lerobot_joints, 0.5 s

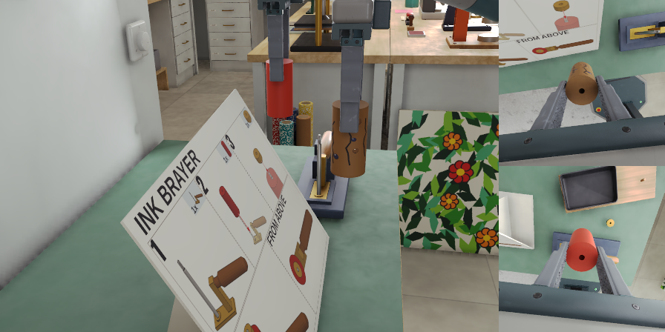R joints 108 11 -86 75 -75 101 -110, 643 -1 252, 0 0 -100, -7 -100 0, 47. L joints 135 44 -118 113 121 -83 56, 513 242 245, 0 -1 -100, -7 -100 1, 49. Torso joints 608. Base. Camera 524 951 481, 18 -90 -40, -98 -17 -4
{"right_j1.pos": 108.1, "right_j2.pos": 11.1, "right_j3.pos": -86.0, "right_j4.pos": 75.3, "right_j5.pos": -74.9, "right_j6.pos": 101.2, "right_j7.pos": -109.9, "right_grip.pos": 37, "left_j1.pos": 135.5, "left_j2.pos": 44.2, "left_j3.pos": -118.5, "left_j4.pos": 113.4, "left_j5.pos": 120.6, "left_j6.pos": -83.3, "left_j7.pos": 55.5, "left_grip.pos": 39, "t1.pos": 608.2, "forward.pos": 0.0, "left.pos": 0.0, "turn_left.pos": 0.0}

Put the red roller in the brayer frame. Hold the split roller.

{"right_j1.pos": 108.8, "right_j2.pos": 7.0, "right_j3.pos": -84.9, "right_j4.pos": 80.8, "right_j5.pos": -72.6, "right_j6.pos": 99.6, "right_j7.pos": -100.0, "right_grip.pos": 29, "left_j1.pos": 138.7, "left_j2.pos": 54.9, "left_j3.pos": -121.1, "left_j4.pos": 115.9, "left_j5.pos": 117.9, "left_j6.pos": -88.7, "left_j7.pos": 49.4, "left_grip.pos": 31, "t1.pos": 609.0, "forward.pos": 0.0, "left.pos": 0.1, "turn_left.pos": 0.0}
